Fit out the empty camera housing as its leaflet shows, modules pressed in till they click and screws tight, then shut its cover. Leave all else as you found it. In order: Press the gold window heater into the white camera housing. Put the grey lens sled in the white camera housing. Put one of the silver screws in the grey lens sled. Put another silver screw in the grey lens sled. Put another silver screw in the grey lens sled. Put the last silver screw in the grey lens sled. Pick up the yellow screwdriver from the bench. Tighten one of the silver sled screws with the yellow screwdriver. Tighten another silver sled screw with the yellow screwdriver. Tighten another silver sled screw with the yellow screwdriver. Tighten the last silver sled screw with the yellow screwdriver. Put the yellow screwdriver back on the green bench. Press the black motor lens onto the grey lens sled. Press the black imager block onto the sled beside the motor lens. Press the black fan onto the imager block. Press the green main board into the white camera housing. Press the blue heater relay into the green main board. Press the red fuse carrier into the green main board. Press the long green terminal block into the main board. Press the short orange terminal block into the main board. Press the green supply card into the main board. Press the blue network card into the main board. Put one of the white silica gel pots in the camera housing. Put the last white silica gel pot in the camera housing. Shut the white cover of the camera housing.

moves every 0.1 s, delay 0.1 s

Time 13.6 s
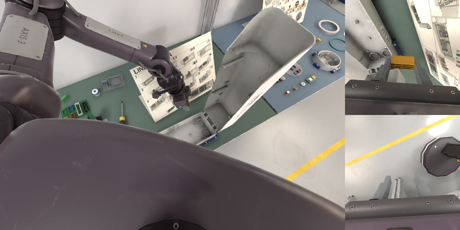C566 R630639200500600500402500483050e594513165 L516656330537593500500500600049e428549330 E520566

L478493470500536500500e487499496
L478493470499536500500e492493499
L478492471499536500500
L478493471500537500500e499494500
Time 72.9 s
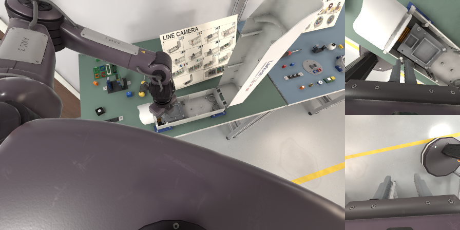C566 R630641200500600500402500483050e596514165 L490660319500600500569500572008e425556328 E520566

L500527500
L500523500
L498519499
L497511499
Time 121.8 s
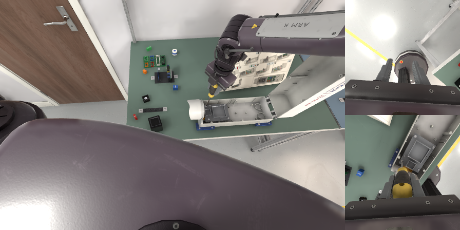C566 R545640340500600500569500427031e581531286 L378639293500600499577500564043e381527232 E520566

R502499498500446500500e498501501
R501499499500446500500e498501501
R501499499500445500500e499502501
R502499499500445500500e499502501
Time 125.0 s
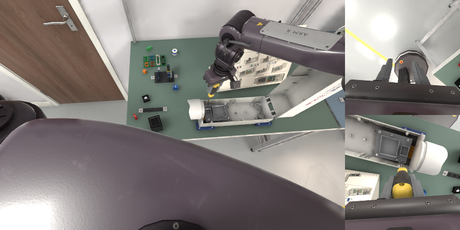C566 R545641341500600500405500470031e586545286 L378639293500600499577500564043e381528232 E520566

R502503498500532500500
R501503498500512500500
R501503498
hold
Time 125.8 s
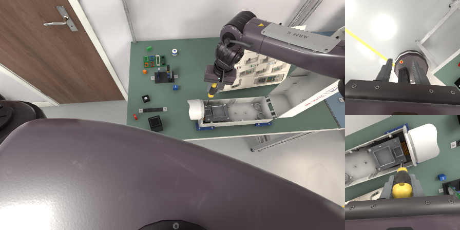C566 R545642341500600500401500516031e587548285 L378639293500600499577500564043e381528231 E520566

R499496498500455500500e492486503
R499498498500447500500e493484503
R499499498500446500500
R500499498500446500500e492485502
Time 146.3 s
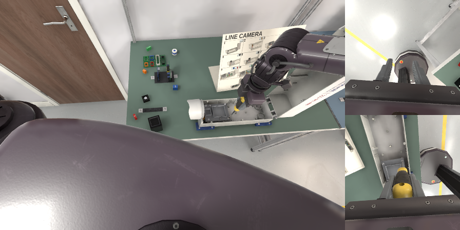C566 R571639322500600500511500401031e607532269 L378639293500600499577500564043e380528231 E520566

R502499497500445500500e498497501
R502499497500445500500
R502500498500446500500e501502500
R502499499500445500500
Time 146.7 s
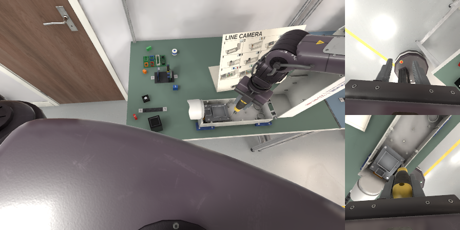C566 R571639321500600500582499442031e606529269 L378639293500600499577500564043e380528231 E520566

R502499498500445501500e502502499
R502499499500446501500
R503500499500446500500e500501500
R502499499501445500500e501504500
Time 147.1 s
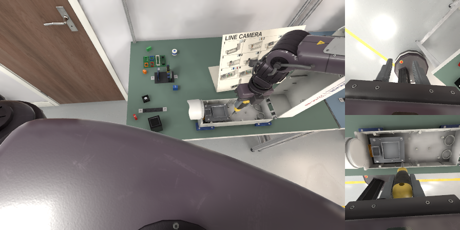C566 R572640322500600499597500523031e606530269 L378639293500600499577500564043e380528231 E520566

R501499499501445500500e500501500
R501499499500445500500e499500501
R501500500500449500500e498500502
R501503500500469500500
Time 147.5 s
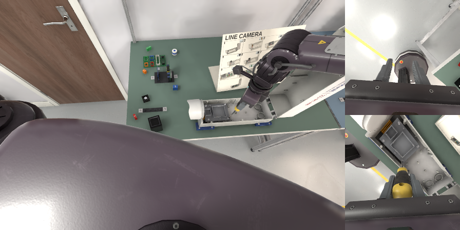C566 R572639322500600500548500588031e607530269 L378639293500600499577500564043e380528231 E520566

R501506499500494500500
R500504498500522500500
R501502497500545500500
R501502497500554500500
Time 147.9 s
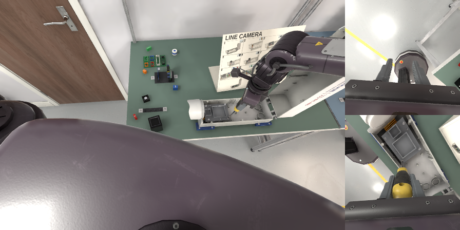C566 R572641322500600500554500584031e607532269 L378639293500600499577500564043e380528231 E520566

R501502497500556500500
R500502497500556500500
R500502498500556500500e504512498
R500502498500556500500e501506500
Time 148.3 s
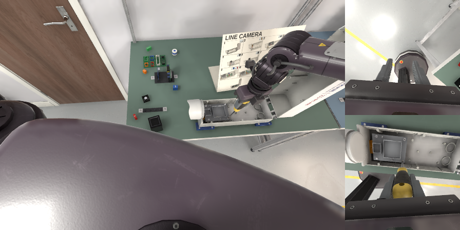C566 R572641322500600500599500515031e610538268 L378639293500600499577500564043e380528231 E520566

R500502498500556500500
R499502499500557499500
R500502499500556500500
R500502499500556500500e500511500
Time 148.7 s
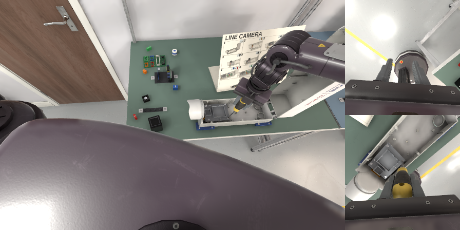C566 R571641322500600500576500435031e611542267 L378639293500600499577500564043e380528232 E520566

R500502499500556500500e498503502
R501502499500556500500e498501503 Le500498503
R501502500500556500500e498502502
R501502500499556500500e497501503
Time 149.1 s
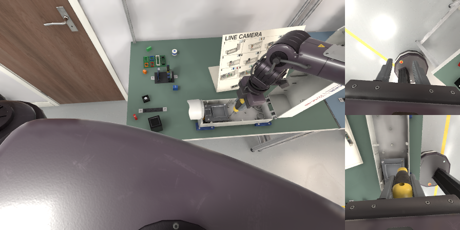C566 R571641323500600500501500400031e611544267 L378639293500600499577500564043e380528232 E520566

R501502499500556500500
R501502499500556500500e499501501
R502502499500556500500
R502502499500556500500e498500502 Le499501502
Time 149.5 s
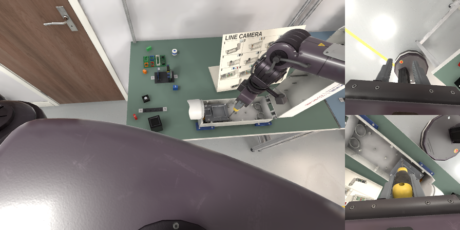C566 R571641323500600500425500434031e611545267 L378639293500600499577500564043e380528232 E520566

R502502499500556500500e499500501
R502502499500556500500
R502502498500552500500e502509500
R502502498500532500500
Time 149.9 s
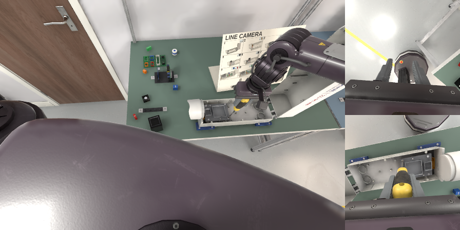C566 R572641323500600500401500513031e611546267 L378639293500600499577500564043e380528232 E520566

R501501498500512500500
hold
hold
R501498498500497500500
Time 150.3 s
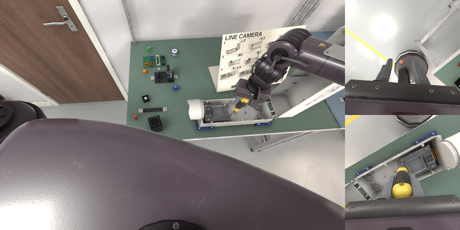C566 R572641323500600500405500532031e611547267 L378639293500600499577500564043e380528232 E520566

R501495498500490500500e498488502
R500494498500473500500e496482504
R499496498500455500500e496485504
R499499498500447500500e495488504 Le499502501
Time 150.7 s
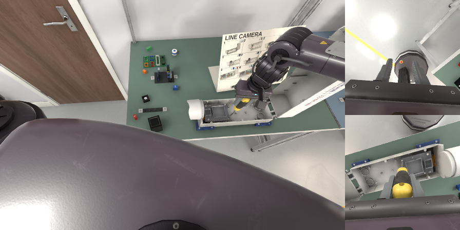C566 R571640323500600500400500501031e611543267 L378639293500600499577500564043e380528232 E520566

R499500499500445500500
R500499498500445500500
R500498497500446500500
R500499497500446500500
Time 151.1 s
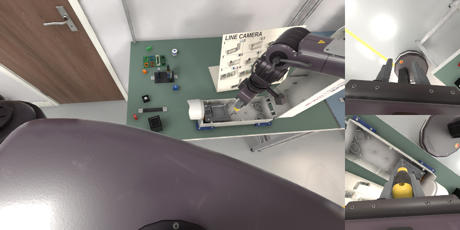C566 R571640323500600500433500426031e609538268 L378639293500600499577500564043e380528231 E520566

R500499498500445500500
R500500497500445501500e494487503
R501499497500446500500
R501499497500446500500
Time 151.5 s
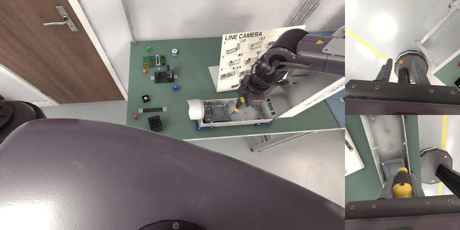C566 R571640322500600499511499401031e607533269 L378639293500600499577500564043e380528231 E520566

R502499497500445500500
R502499498501445501500e501500499
R502499498501445501500e503503498
R502500498500446500500e501502500
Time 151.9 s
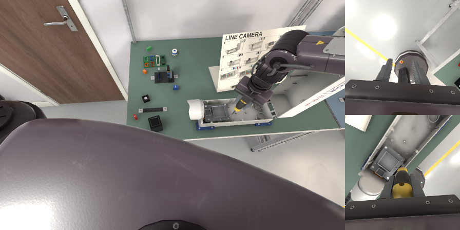C566 R571640322500600500582500442031e607530269 L378639293500600499577500564043e380528231 E520566

R502499498500446500500e500503501
R502499499500445500500
R502499499500445500500e500501500
R501499499500445500500
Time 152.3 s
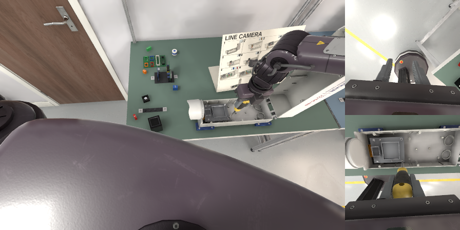C566 R572640322500600500597500523031e606530269 L378639293500600499577500564043e380528232 E520566

R502500499500445500500e501503500
R502499500500446500500
R502500500500450501500e500502501
R501503500500469501500
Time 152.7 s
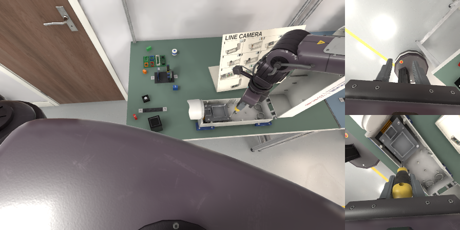C566 R572640322500600500548500588031e606530269 L378639293500600499577500564043e380528231 E520566

R501506498500493500500
R500504498500522500500
R500502497500545500500
R500502497500554500500
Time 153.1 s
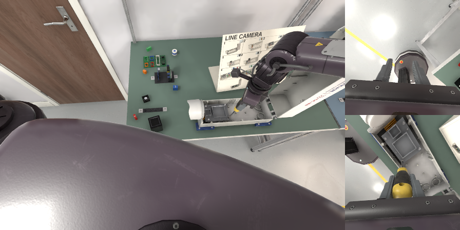C566 R572641322500600500554500584031e607533269 L378640293500600499577500564043e380528232 E520566

R500502497500556500500
R500502497500557500500
R500502498500556500500e502510499
R500502498500556500500
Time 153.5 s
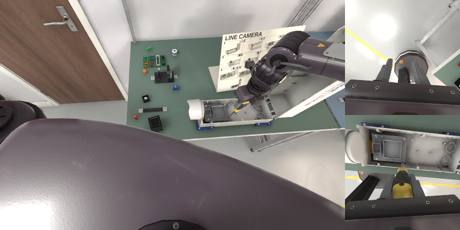C566 R572641322500600500599500515031e610539268 L378639293500600499577500564043e380528232 E520566

R500502498500556500500e502509499
R500502498500556500500
R500502499500556500500
R500502499500557500500
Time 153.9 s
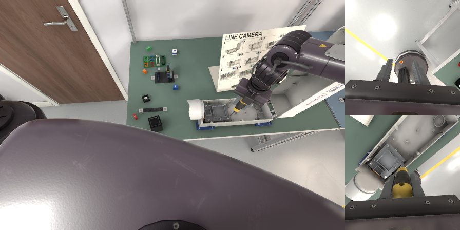C566 R571641322500600500576500435031e611542267 L378639293500600499577500564043e380528232 E520566

R500502499500557500500e498503503 Le499502501
R500502500500556500500
R500502500499556500500e498501503
R501502500500556500500e497499503 Le500498502
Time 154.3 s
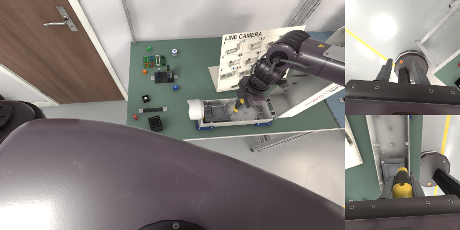C566 R571641323500600500501500400031e612545267 L378639293500600499577500564043e380529232 E520566

R501502499500556500500e498502501 L501499499
R502502499500557500500e499501501
R502502499500556500500e500503501
R502502499500556500500e498499502 Le499500502
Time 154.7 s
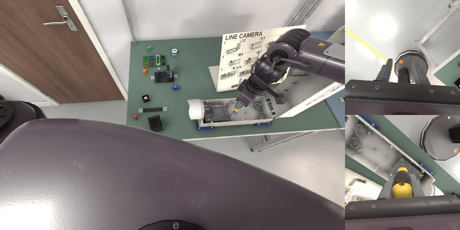C566 R571641323500600500425500434031e611545267 L378639293500600499577500564043e380528232 E520566

R502502499500557500500
R502502499500556500500e499500501
R502502498500552500500e499499501
R502502498500533500500
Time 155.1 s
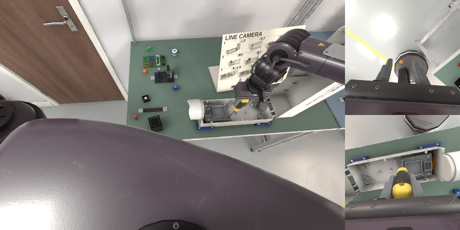C566 R572641323500600500401500513031e611545267 L378639293500600499577500564043e380528232 E520566

hold
hold
hold
R501498498500498500500
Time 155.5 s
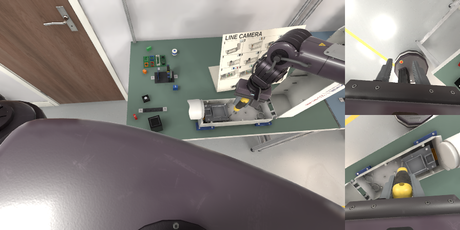C566 R572641323500600500405500531031e611545267 L378639293500600499577500564043e380528232 E520566

R500495498500492500500
R500494498500473500500
R499497499500454500500e496488504
R499499498500447500500
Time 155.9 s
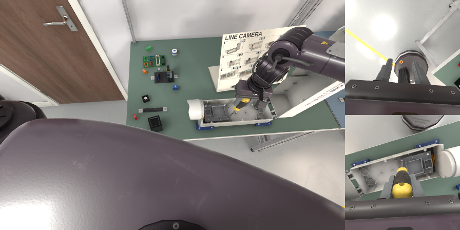C566 R572640323500600500400500501031e611544266 L378639293500600499577500564043e380528231 E520566

R499498498500446500500
R499499498500445500500e495487504
R500499498500445500500
R500499497500445500500
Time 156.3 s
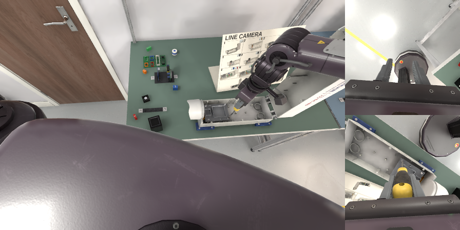C566 R571640323500600500433500426031e609539268 L378639293500600499577500564043e380528232 E520566

R500500497500445500500e494486503
R500499497501446500500
R501498497501446500500
R501499497500445500500
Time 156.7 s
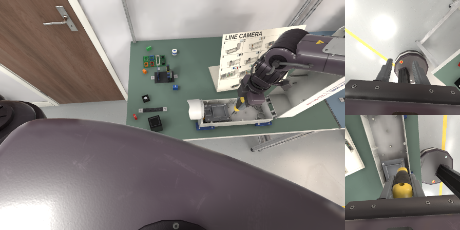C566 R571639322500600500511500401031e607532269 L378639293500600499577500564043e380528231 E520566

R502500498500446500500e497495502
R502500498500446500500e501501500
R502499498500445500500
R502499498500445500500e500501500
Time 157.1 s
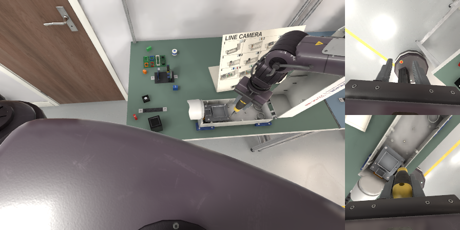C566 R571640322500600500582500442031e607530269 L378640293500600499577500564043e380528232 E520566

R502499498500445501500e502504499
R502499499500446501500e501503500
R502499499500446500500e501503500
R502500499500445500500
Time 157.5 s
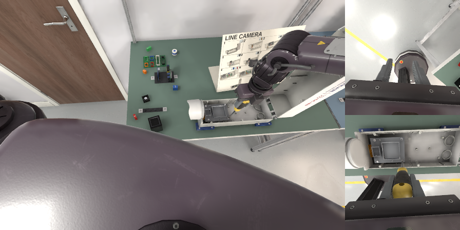C566 R572640322500600500597500523031e607531269 L378639293500600499577500564043e380528232 E520566

R502500500500445500500e499500501
R501499500500445500500
R501500499500450500500e500503501
R501502499501469500500
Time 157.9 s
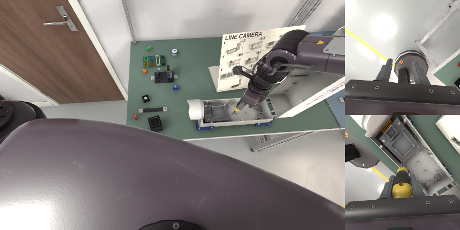C566 R572640322500600500548500588031e606530269 L378639293500600499577500564043e380528231 E520566

R502506498500493500500
R501504498500522500500
R501502497500545500500
R500502497500554500500
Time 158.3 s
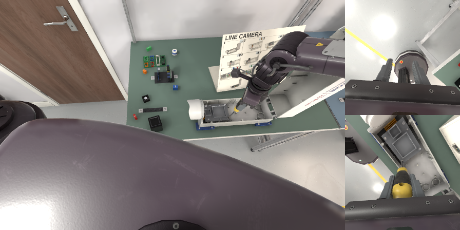C566 R572641322500600500554500584031e608533269 L378639293500600499577500564043e380528232 E520566

R500502498500557500500
R500502498500557500500
R500502498500556500500e501509500
R500502498500556500500
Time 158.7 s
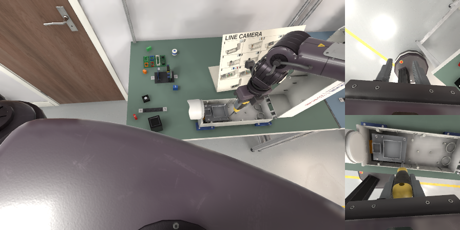C566 R572641322500600500599500515031e610539268 L378639293500600499577500564043e380528232 E520566

R500502498500557500500
R500502498500557500500e502511499
R500502499500556500500
R500502499500556500500
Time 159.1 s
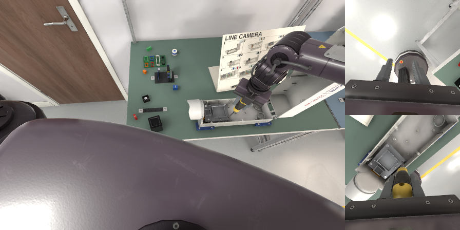C566 R571642322500600500576500435031e612544267 L378640293500600499577500564043e380528232 E520566

R500502499500557500500e498503503 Le500501501
R500502500499557500500
R500502500499556500500e497501503
R501502499500556500500e498499502 Le500500501
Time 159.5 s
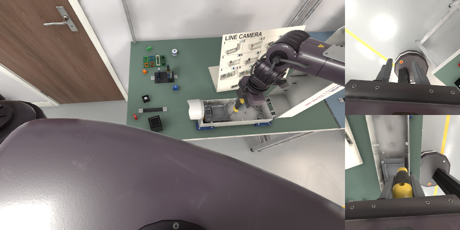C566 R571642323500600500501500400031e611546267 L378640293500600499577500564043e380528232 E520566

R501502499500556500500e498499502 Le500499501
R501502499500556500500e498501502 Le500499501
R502502499500556500500e499502502 Le499503499
R502502499500556500500e499501501
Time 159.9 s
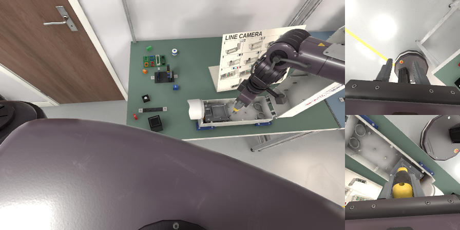C566 R571641323500600500425500434031e611545267 L378639293500600499577500564043e380527232 E520566

R502502499500557500500
R502502499500556500500e499500501
R502502498500552500500
R502502498500533500500
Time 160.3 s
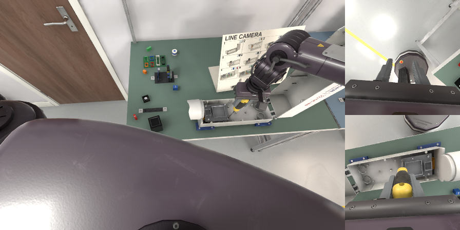C566 R572642323500600500401500512031e611546267 L378640293500600499577500564043e380528232 E520566

hold
hold
hold
R501498498500498500500e499495501
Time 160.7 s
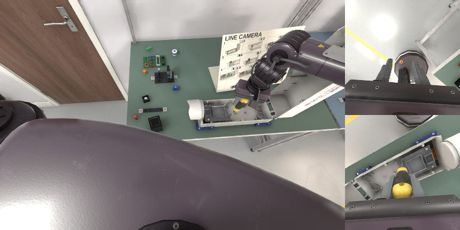C566 R572642323500600500405500531031e612547267 L378640293500600499577500564043e380528232 E520566

R501495498500491500500
R500494499500473500500
R498496499500455500500
R498499498500447500500e496488504
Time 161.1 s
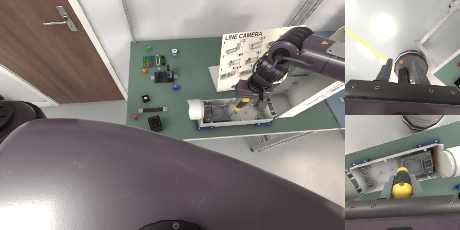C566 R572640323500600500400500501031e611544266 L378639293500600499577500564043e380528231 E520566

R499499498500445500500
R500499498500445500500
R500499498500446500500e494487504
R500499497500446500500
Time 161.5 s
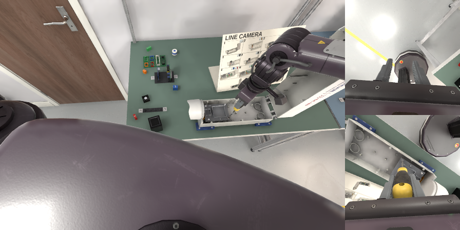C566 R571640323500600500433500426031e610539268 L378639293500600499577500564043e380528231 E520566

R500499497501445500500
R500499497501445500500e494486503
R501499497500446500500
R501499497500446500500
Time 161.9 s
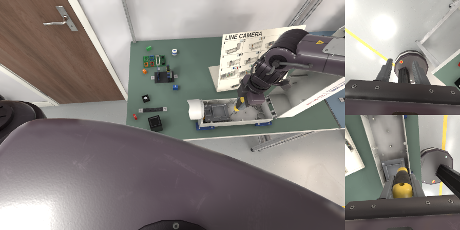C566 R571640322500600500511500401031e607533269 L378639293500600499577500564043e380528231 E520566

R502500497500445500500e498496501
R502499498500445500500e501502500
R502500498500446500500
R502500498500446500500e500500500
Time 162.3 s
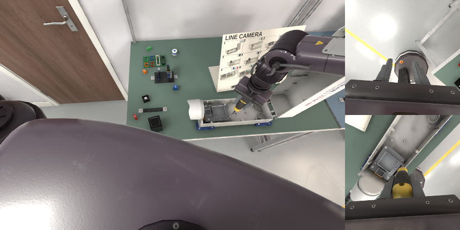C566 R571640322500600500582500442031e607531269 L378639293500600499577500564043e380528231 E520566

R502499498500445501500e501501499
R502499498500445501500e502503499
R502499499500446500500
R502499499500445500500e499500501
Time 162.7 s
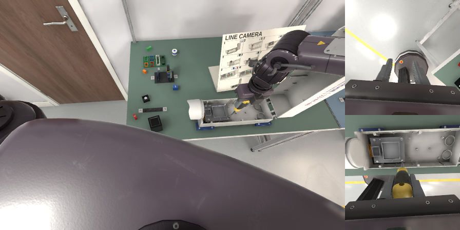C566 R572640321500600500597500523031e607531269 L378639293500600499577500564043e380528231 E520566

R502499500501445500500e500501500
R502500500500446500500e501502500
R501500500500449500500
R501503499500469500500e501506501
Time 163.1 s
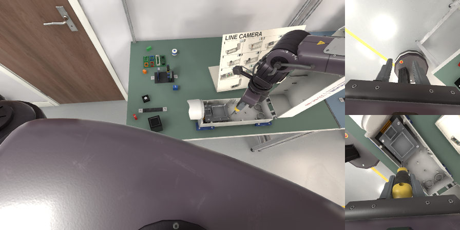C566 R572640322500600500548500588031e607531269 L378639293500600499577500564043e380528231 E520566

R500505498500493500500
R501504497500522500500
R501502498500545500500
R500502498500554500500
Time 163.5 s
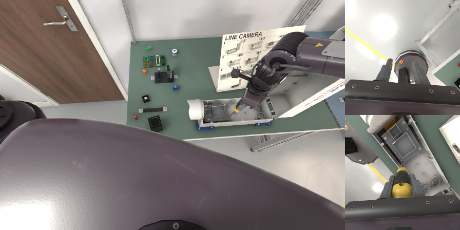C566 R572642322500600500554500584031e608534269 L378639293500600499577500564043e380528232 E520566

R500502498500556500500
R500502498500557500500
R500502498500557500500e502508499
R500502498500556500500
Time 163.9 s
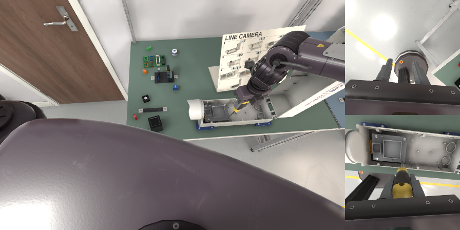C566 R572641322500600499599500515031e610540268 L378639293500600499577500564043e380528232 E520566

R500502498500556500500
R500502498500556500500e503511498
R500502499500556499500
R500502499500556499500e499506502
